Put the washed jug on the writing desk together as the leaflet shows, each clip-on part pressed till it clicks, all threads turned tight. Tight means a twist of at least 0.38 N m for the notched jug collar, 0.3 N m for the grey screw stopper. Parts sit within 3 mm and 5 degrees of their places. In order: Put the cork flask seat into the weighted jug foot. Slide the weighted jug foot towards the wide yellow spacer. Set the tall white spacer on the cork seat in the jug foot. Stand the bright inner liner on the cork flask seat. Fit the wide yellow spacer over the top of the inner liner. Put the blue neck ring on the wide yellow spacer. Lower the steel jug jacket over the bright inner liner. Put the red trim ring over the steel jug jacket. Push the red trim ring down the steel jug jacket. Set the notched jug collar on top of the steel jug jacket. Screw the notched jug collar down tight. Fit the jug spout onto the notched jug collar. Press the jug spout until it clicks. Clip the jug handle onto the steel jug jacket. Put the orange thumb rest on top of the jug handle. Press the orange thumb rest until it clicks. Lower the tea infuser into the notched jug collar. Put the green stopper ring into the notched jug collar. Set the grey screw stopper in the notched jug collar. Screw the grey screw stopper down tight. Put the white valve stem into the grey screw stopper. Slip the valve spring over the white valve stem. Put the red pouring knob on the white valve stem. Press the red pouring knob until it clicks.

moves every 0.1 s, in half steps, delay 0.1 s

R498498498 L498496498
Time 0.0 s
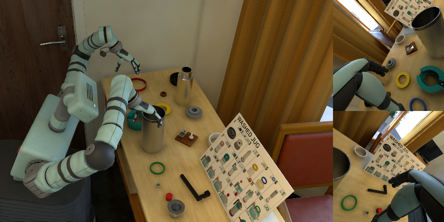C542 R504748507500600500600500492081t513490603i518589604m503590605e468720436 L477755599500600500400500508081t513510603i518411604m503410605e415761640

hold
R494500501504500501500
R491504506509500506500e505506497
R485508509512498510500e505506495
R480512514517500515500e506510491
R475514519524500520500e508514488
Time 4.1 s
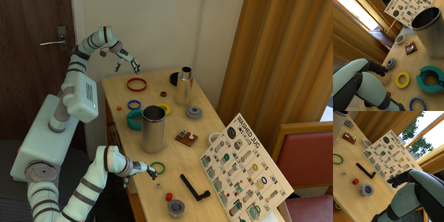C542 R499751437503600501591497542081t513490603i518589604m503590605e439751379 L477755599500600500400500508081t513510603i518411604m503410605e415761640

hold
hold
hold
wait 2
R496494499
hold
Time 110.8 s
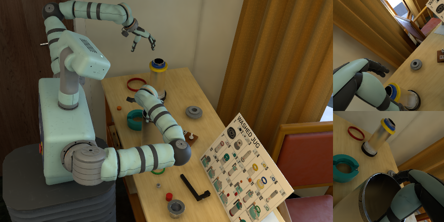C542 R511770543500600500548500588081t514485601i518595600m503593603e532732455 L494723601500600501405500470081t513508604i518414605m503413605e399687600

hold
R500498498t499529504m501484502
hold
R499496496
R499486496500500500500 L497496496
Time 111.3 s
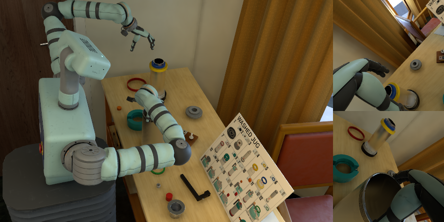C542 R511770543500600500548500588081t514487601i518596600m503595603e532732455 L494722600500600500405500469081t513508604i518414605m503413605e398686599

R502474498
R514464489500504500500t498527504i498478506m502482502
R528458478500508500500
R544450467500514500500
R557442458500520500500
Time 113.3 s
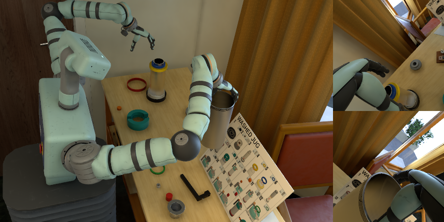C542 R574709501499600500597501523081t513486601i518596600m504594604e532692428 L494722600500600500405500469081t513508604i518414605m503413605e398686599

R551448459500522498500
R538460468500514498500t499525504i498477505
R524472479
R512486487
hold
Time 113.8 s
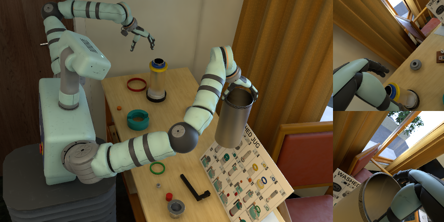C542 R584700494499600500599501511081t513485601i518595600m504594604e530689431 L494722600500600500405500469081t513508604i518414605m503413605e398686599

hold
hold
hold
hold
R496496499
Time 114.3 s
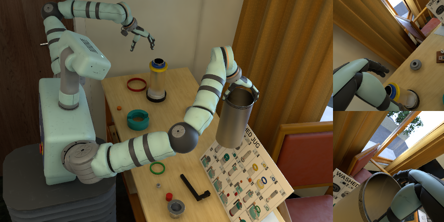C542 R584701494500600500599500511081t513485601i518595600m504594604e530689431 L494722600500600500405500469081t513508604i518414605m503413605e398686599

hold
hold
hold
B500500502
B501501509
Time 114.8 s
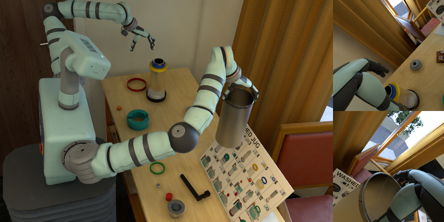C542 R584701494500600500599500512081t513485601i518595600m504594604e530689431 L494722600500600500405500469081t513508604i518414605m503413605e398686599

Rt500524504i497477505m502482502 B503502520
B504504530
B505505539
B507506548
B508507556
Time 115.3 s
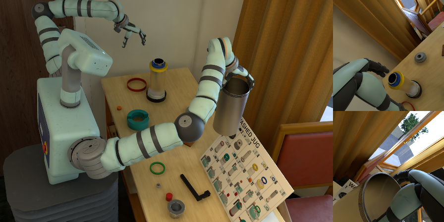C542 R583701513500600500598500522081t514485601i518595600m504594604e535689442 L482722609499600500409500459081t513508604i518414605m503413605e388686598

B509508563
B509508569
Rt497524504m502482502 B510509573
B510510576
B510510578
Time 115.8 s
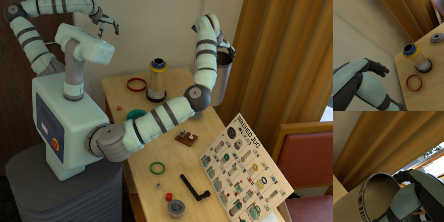C542 R571701559500600500589500547081t514485601i518595600m504594604e543689476 L449722625500600500422500437081t513508604i518414605m503413605e363686591

B510510578
B511510577
B510510574
Rt497523504i498477505 B509509570
B509508565
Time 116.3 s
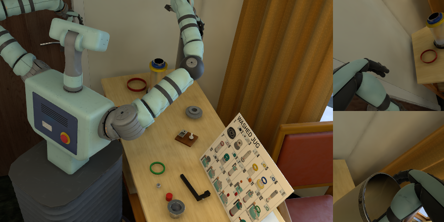C542 R544701605500600499571500570081t514485601i518595600m504593604e542689518 L408722633500600500444500417081t513508604i518414605m503413605e335686575

B508507559
B507506551
B506505543
B505504533
B503503523
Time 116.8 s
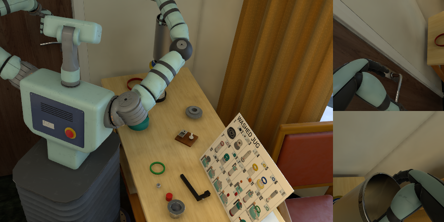C542 R517701632500600499555500584081t514485601i518595600m504593604e532689550 L378722631500600500463500407081t513508604i518414605m503413605e318686556

Rt496523504 B501502513
hold
hold
hold
hold
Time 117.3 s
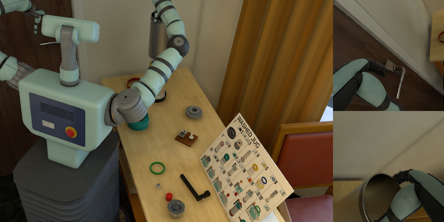C542 R514700634500600500553500585081t512485601i518595600m504593604e530689553 L375722630500600500465500406081t513508604i518414605m503413605e316686554

hold
L500498498500500498500
Rt498522504i498477505m502482502 L499496496
hold
hold
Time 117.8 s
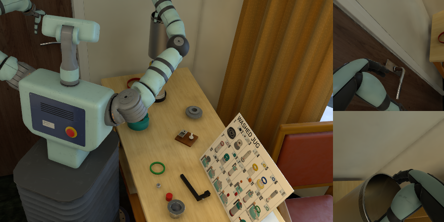C542 R514701635500600500553500585081t512485601i518595600m504593604e530689553 L375722630501600499465500406081t513508604i518414605m503413605e316686554

hold
R502500498
R500504500t499522504
R498518502
R499530504500498500500
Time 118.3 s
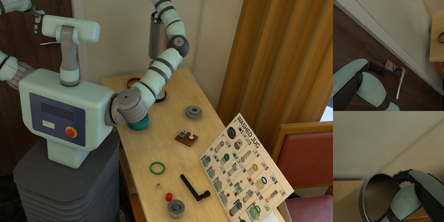C542 R514702635500600500553500585081t512485601i518595600m504593604e530689553 L375722630500600500465500406081t513508604i518414605m503413605e316686554

R500530502
R502524498
R501512496
Rt500522504i497476505m501481502
hold
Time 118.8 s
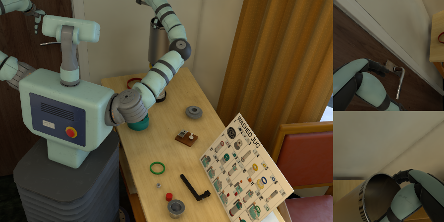C542 R514709636500600499552500585081t513485601i518595600m504593604e532693554 L375722630500600500465500406081t513508604i518414605m503413605e316686554

hold
hold
L510498500500504500500t500501500i500499500m500499500
L521500502500510500500t500506497i500493497m500493498
R502496498 L538504509500516500500t500512494i500488494m500488495
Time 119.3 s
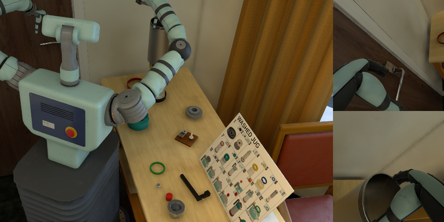C542 R514709636500600499552500585081t514484601i517595600m503593604e532693554 L377722631501600499463500407081t513509604i518413605m503413605e316686556

L554506514500522500500t500515491i500484490m500484491
L565508520500526500500t498516489i500483488m500483488e516626633
Rt497522504m502482502 L576510524502528500500t499512490i500487490m500487490e544608626
L591510525502532500500t500508493m500493494
L601510525500536500500
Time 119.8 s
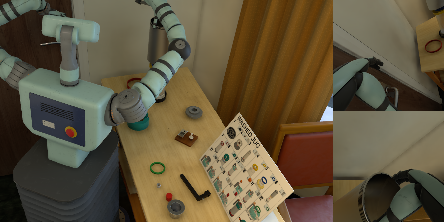C542 R513709637500600499552500585081t514484601i517594600m503593604e532693554 L393725637500600499442500418081t512529591i518391591m503391592e319710582

L607508524502534500500
L605510526502532500500
Rt496522504i499476505 L603512526502530500500
L601512527502528500500
L602512529502526498500
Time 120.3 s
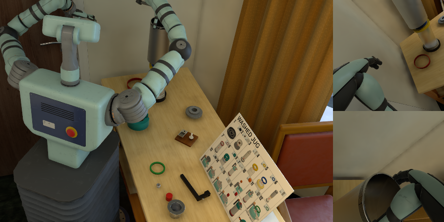C542 R514709636500600499552500585081t513484601i518594600m503593604e532693554 L425729646499600499418499442081t512531589i518390589m503389591e348722608

L602512529502524498500e605526536
L601512527502522498500
L601512527502520498500
L601510527502518500500
L599510525502518500500
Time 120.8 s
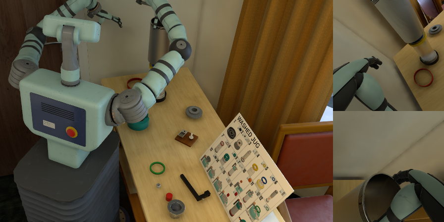C542 R514709636500600499552500585081t513484601i518594600m503593604e532693554 L451733654499600499409499459081t512531589i518390589m503389591e371725614

L590512523502516498500
L580512521502512498500
L560508516504504497500
L539504511504496497500
L515500505
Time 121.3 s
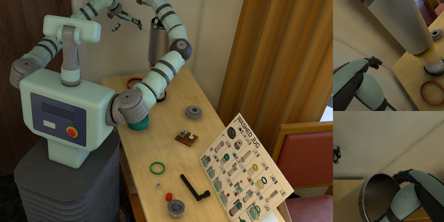C542 R514709636500600499552500585081t513484601i518594600m504593604e532693554 L473736660499600500405499469081t512531589i518390589m503389591e397721612

hold
hold
hold
hold
hold
L496496499
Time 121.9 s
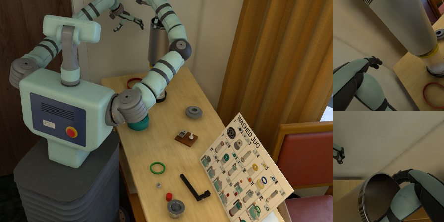C542 R514709636500600499552500585081t513484601i518594600m504593604e532693554 L474736660500600500405500468081t512531589i518390589m503389591e400721612

L494498499
hold
hold
hold
R493504487505500497500t498522504i497475505m503481502
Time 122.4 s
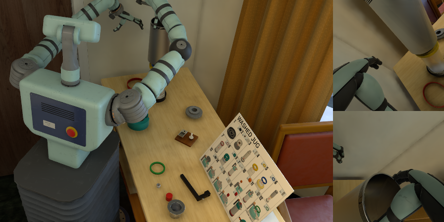C542 R514709636500600499552500585081t513484601i518594600m504593604e532693554 L474736661500600500405500468081t512531589i518390589m503389591e399721612

R485514476509500492500
R484518473508500490500
R485516476507500493500
R489506486503500495500 L497496496
L497496496
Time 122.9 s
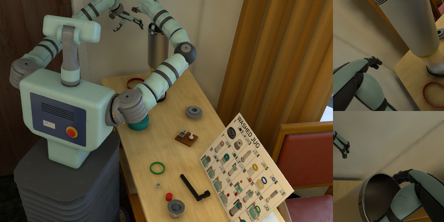C542 R511714631507600506552491585081t513484601i518594600m504593605e537695550 L474736661500600500405500468081t512531589i518390589m503389591e399721612

R497496496
hold
hold
R500498498500500498500
R500500498499500496500
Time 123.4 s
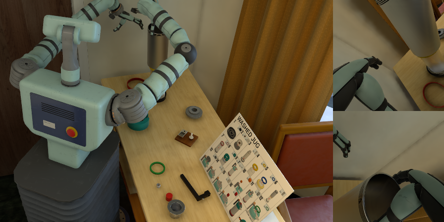C542 R511714631507600506552491585081t513484601i518594601m504593605e537694550 L474736661500600500405500468081t512531589i518390589m503389591e399721612

R498504498
R498506498
R500502502
R503498504
R503500504
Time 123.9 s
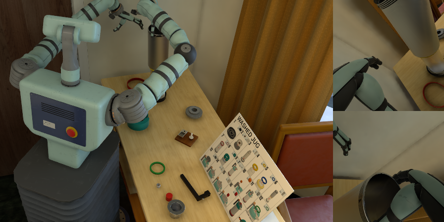C542 R512716632509599505552491585081t513484601i518594601m504593605e537695551 L474736661500600500405500468081t512531589i518390589m503389591e399721612

R502504502498500500500t499522504m501481501
R500506502
R500504500498500500500
hold
hold
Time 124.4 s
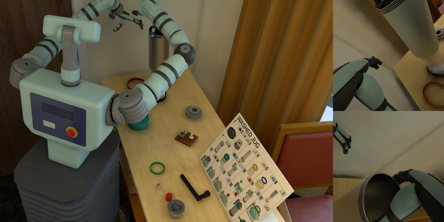C542 R512718633508600504552493585081t514484601i518594601m504593604e537697551 L474736661500600500405500468081t512531589i518390589m503389591e399721612

R497494496
hold
hold
R496494499
hold
hold
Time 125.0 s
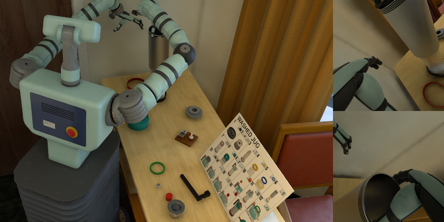C542 R512718633508600504552493585081t514484601i518594601m504593604e537696552 L474736661500600500405500468081t512531589i518390589m503389591e399721612

R497494496
hold
R500498498
R503514504498500502500
R505536507495500505500
R508560511493500505500
R508578511493500505500t497522504i498475505m503481502
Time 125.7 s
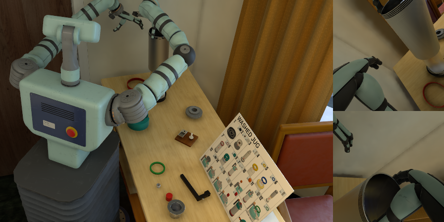C542 R513724635506600501552496585081t514484601i518594601m504593604e537701553 L474736661500600500405500468081t512531589i518390589m503389591e399721612

R505586505495500503500
R500588498
R497586496
R497580496
R499564496
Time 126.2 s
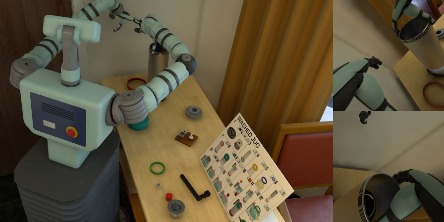C542 R514747636504600497552500586081t514484601i518594601m504593605e540711554 L474736661500600500405500468081t512531589i518390589m503389591e399721612

R500544498
R498520498
hold
R497494496
hold
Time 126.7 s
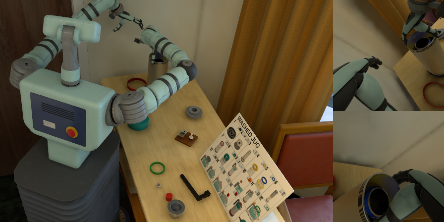C542 R514758636504600497552500586081t514484601i518594601m504593605e541717554 L474736661500600500405500468081t512531589i518390589m503389591e399721612

hold
R501496496
R503498495
hold
hold
R500494498
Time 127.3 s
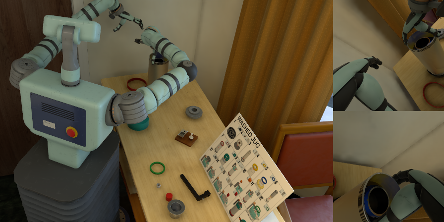C542 R515758636504600498552500586081t514484601i518594601m504593605e541717553 L474736661500600500405500468081t512531589i518390589m503389591e399721612

hold
hold
hold
R495496497500500498500
hold
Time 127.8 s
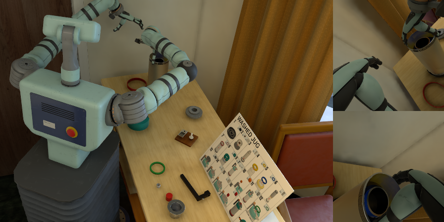C542 R515758636504600497552500586081t514484601i518594601m504593605e541717553 L474736661500600500405500468081t512531589i518390589m503389591e399721612

R496498499500500498500
R498500498
R498502498
R498502498
R500504498
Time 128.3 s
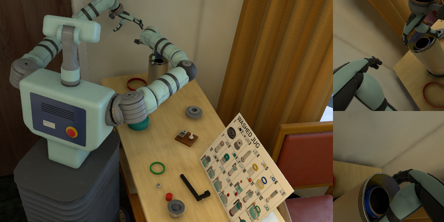C542 R514759636505600497552500586081t514484601i518594601m504593605e541718554 L474736661500600500405500468081t512531589i518390589m503389591e399721612

R500506498
R498506498
R498506498
R497506496
R497502496
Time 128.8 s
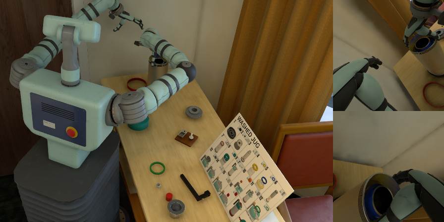C542 R514762637505600497552500586081t514484601i518594601m504593605e540719554 L474736661500600500405500468081t512531589i518390589m503389591e399721612

R500500498
R500500498
R497502496
R497506496
R500506498
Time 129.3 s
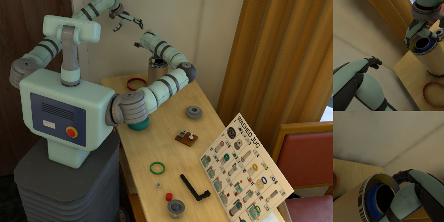C542 R514764636506600497552500586081t514484601i518594601m504593605e541720554 L474736661500600500405500468081t512531589i518390589m503389591e399721612

R500506498t496522504i497474505
R497506496
R497504496
hold
hold
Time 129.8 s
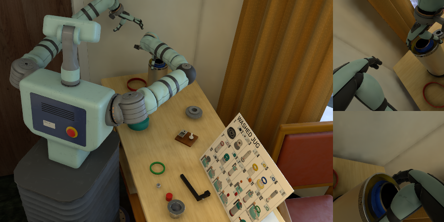C542 R514767636505600497552500586081t513484601i518594601m504593605e541722554 L474736661500600500405500468081t512531589i518390589m503389591e399721612

R500496498t498526504i498471505m501480501
R500502498t498529504i498470504m501479501
R500508498i497469504
R499512496t498530504
R501518496
R502522498
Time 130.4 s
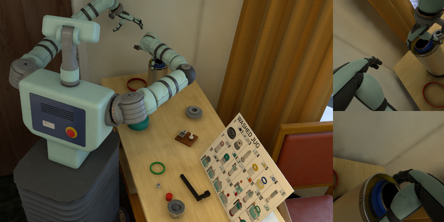C542 R514767636506600498552499586081t513484601i518594601m504593605e541722554 L473736660500600500405500468081t512531589i518390589m503389591e399721612

R502524498t501540503i499476504m500484500
R504526497
R504528499
hold
Rt501536502i499474507
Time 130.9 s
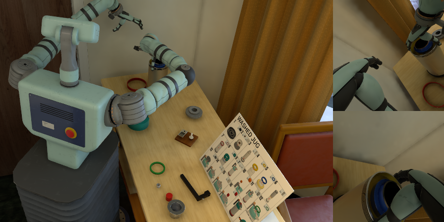C542 R514768636505600498552499586081t514489602i518597598m503596603e540723554 L473736660500600500405500468081t512531589i518390589m503389591e400721612

hold
hold
R504512499t500525503i499482506m501487502 L504504501
R504504499t500507502i500495502m500496501 L506514501500502500500
R504502499t500499500i500501500m500501500 L508536498
Rt500499499i500501499m500501499 L509558496500500500500
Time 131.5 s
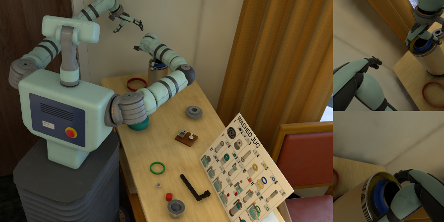C542 R514768636505600497552500586081t514486601i518599598m503597602e541723554 L474741660500600500405500469081t512531589i518390589m503389591e400723612

Rt500500499i500501498m500502498 L513578493500496500500
R502498498t499500499i500502498m500503498 L515592491500492500500
R500482498t498496497i500507495m500507495 L515600491500488500500
R500466498t498491494i500506496m500505496 L515600493500486500500
R501462496t498491494i499503499 L516598491500484500500
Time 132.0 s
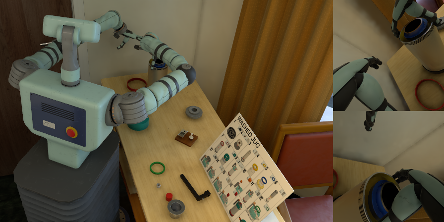C542 R514766637505600497552500586081t514482599i518604594m503602599e541722554 L478764660500600500408500462081t512531589i518390589m503389591e398736611

R502466491500498500500t499495497i499499501m501500499 L515598491502482500500
R512470479500496500500t499500500i500497503 L515600491502478500500
R527474464500492500500t500501501i500497502 L517600493500476500500
R540474447500482502500i500498502 L519600492500472500500
R553470436500472502500 L519598492502470500500
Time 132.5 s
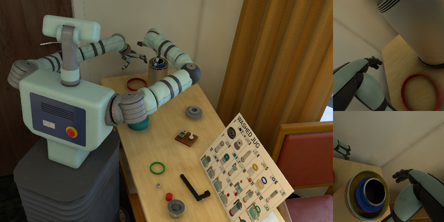C542 R519758631506600498547499588081t513476595i518603595m503603597e545718549 L483792658499600500417499444081t512531589i518390589m503389591e401749606

R559466429500468502500 L515590495502472500500
R560464425501466504500 L509580496502474500500
R561462427501468504500 L503560495502482500500
R561462427498470502500 L499538496
R559462427498472502500 L496518499500498500500
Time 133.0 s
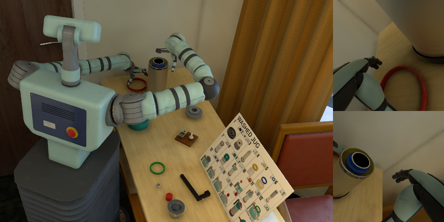C542 R536749612503600501519499598081t513476595i518602596m504603597e560715524 L487814657500600500431500427081t512531589i518390589m503389591e410757599

R559462429498474502500 L496502499
R561462429498474502500
R561464429499476504500
R556466436499480504500
R548470444498482502500
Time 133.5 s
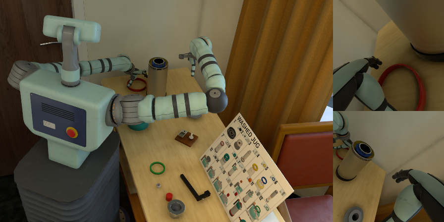C542 R553740592501600501494499600081t513476595i518602596m504603597e564709499 L487816658499600500432500427081t512531589i518390589m503389591e412757598

R536476456498486500500
R523482471498492500500
R509490486500496500500
hold
hold
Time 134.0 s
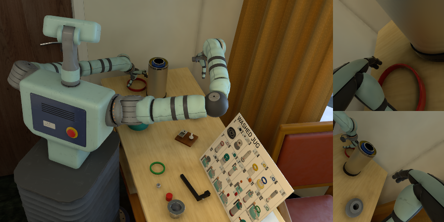C542 R560736584500600501485499599081t513476595i518602596m504603597e563705489 L487816658499600500432500427081t512531589i518390589m503389591e412757598

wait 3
R498498498
hold
R496498499
hold
hold
L495502497500500498500t500498503i500503503m500503503
L494510499t500495504i500505504m500505504
L494512499i500505504m500505504
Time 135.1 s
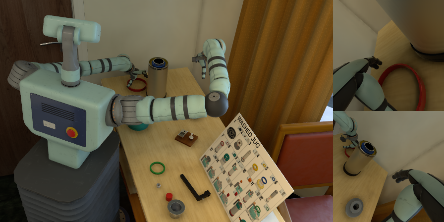C542 R560736584500600501485499599081t513476595i518602596m504603597e563705489 L487817658500600500432500427081t512530590i518391591m503391592e412758598

L495510497t500497503i500506504m500505504
Lt500498502i500505504m500504504
Li500504504m500504504
R498496498 Lt500498501i500504503m500505503
Lt500497502i500507504m500506504
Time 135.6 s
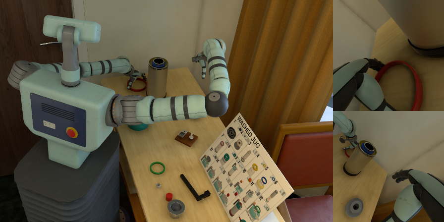C542 R560736584500600501485499599081t513476595i518602596m504603597e563705489 L486819658500600500432500427081t512526594i518398596m503397598e413758597

Lt500496502i500503501m500506503
Lt500501499m500505503
Lt500501499m500501500
Lt500496502i500505502m500502500
Lt500490506i500506503m500502500
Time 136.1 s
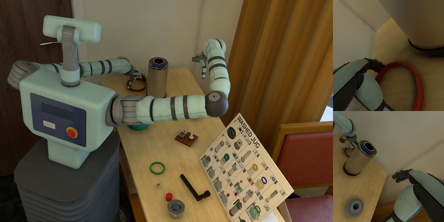C542 R560736584500600501485499599081t513476595i518602596m504603597e563705489 L486819658500600500432500427081t513526594i518401598m503403602e413758597

Lt500487507i499507504m500503501
Lt500489505i499507503m500504501
Lt500491504i499508503
R498498500t500497498i500503497m500503498 L498496498
R497502505499502504500t500493494i500508493m500508494 L498478498i499510504m501506501
R496508509498506511500t500493494 L495454497
